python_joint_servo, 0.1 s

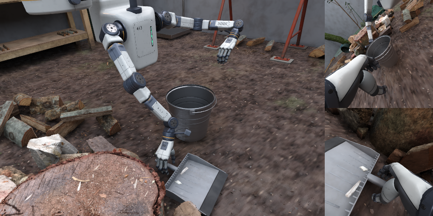R joints 47 12 -114 36 39 -57 151, 458 -239 37, 17 3 -98, 18 -98 0, 59, tips 11 10 124, 21 84 125, 4 84 125, -13 85 122, -17 34 83. L joints 26 73 -19 64 114 -103 -104, 336 420 359, -1 -11 -99, 0 99 -11, 60, tips 14 -9 124, 21 -84 125, 4 -85 126, -12 -85 122, -28 -87 109. Torso joints 20. Camera 955 -737 849, -60 58 -55, 72 69 -7
right.servo_j([0.823, 0.209, -1.984, 0.635, 0.688, -1.004, 2.636])
right.gripper.move(0.059)
right.move_thumb(0.011, 0.010, 0.124)
right.move_index(0.021, 0.084, 0.125)
right.move_middle(0.004, 0.084, 0.125)
right.move_ring(-0.013, 0.085, 0.122)
right.move_little(-0.017, 0.034, 0.083)
left.servo_j([0.446, 1.266, -0.334, 1.112, 1.990, -1.804, -1.821])
left.gripper.move(0.060)
left.move_thumb(0.014, -0.009, 0.124)
left.move_index(0.021, -0.084, 0.125)
left.move_middle(0.004, -0.085, 0.126)
left.move_ring(-0.012, -0.085, 0.122)
left.move_little(-0.028, -0.087, 0.109)
torso.move(0.020)

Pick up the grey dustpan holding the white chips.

right.servo_j([0.820, 0.208, -1.985, 0.633, 0.686, -1.001, 2.640])
right.gripper.move(0.055)
right.move_thumb(0.012, 0.019, 0.124)
right.move_index(0.021, 0.078, 0.125)
right.move_middle(0.004, 0.078, 0.125)
right.move_ring(-0.013, 0.079, 0.122)
right.move_little(-0.017, 0.035, 0.083)
